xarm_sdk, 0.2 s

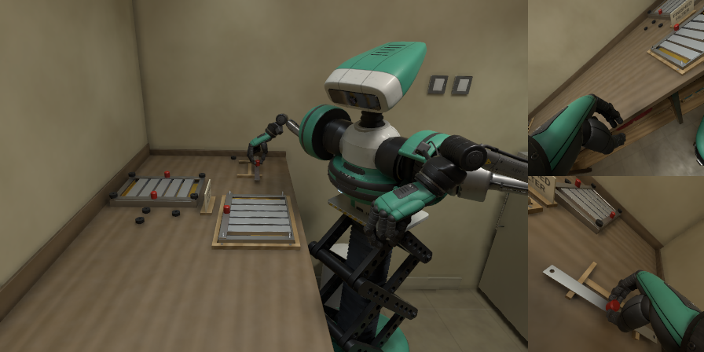R 116 -571 49, 1 -1 -100, 87 -49 1, 14, tips 15 31 124, 23 58 125, 6 60 126, -10 43 56, -22 42 51. L 327 311 194, -1 0 -100, -88 48 1, 16, tips 15 -31 125, 23 -62 126, 7 -62 126, -10 -40 66, -21 -39 59. Base. Camera 855 682 573, -49 -79 -38, -86 52 3
right.set_servo_cartesian([116.1, -571.2, 48.5, 179.4, 0.4, 60.8])
right.set_gripper_position(120)
right.move_thumb(15.4, 30.5, 124.0)
right.move_index(23.3, 58.4, 125.1)
right.move_middle(5.7, 59.9, 125.6)
right.move_ring(-9.9, 42.6, 55.8)
right.move_little(-21.9, 41.7, 51.0)
left.set_servo_cartesian([326.9, 310.5, 194.4, 179.5, -0.3, -118.5])
left.set_gripper_position(138)
left.move_thumb(15.5, -31.2, 124.8)
left.move_index(23.3, -61.5, 125.7)
left.move_middle(6.7, -62.0, 125.6)
left.move_ring(-10.0, -40.1, 65.8)
left.move_little(-21.5, -39.2, 59.1)
base.move(0.0, 0.0, 0.0)

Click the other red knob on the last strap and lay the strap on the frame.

right.set_servo_cartesian([115.4, -573.0, 45.8, 179.5, 0.2, 60.8])
right.set_gripper_position(1)
right.move_thumb(16.3, 48.2, 118.6)
right.move_index(21.8, 50.4, 122.2)
right.move_middle(5.6, 52.3, 122.9)
right.move_ring(-10.0, 42.9, 55.5)
right.move_little(-21.5, 41.8, 51.1)
left.set_servo_cartesian([327.3, 309.6, 194.5, 179.5, -0.3, -118.5])
left.set_gripper_position(139)
left.move_thumb(15.3, -31.4, 125.0)
left.move_middle(6.7, -62.0, 125.7)
left.move_ring(-10.0, -40.0, 65.9)
left.move_little(-21.2, -39.2, 58.5)
base.move(0.0, -0.1, 0.0)
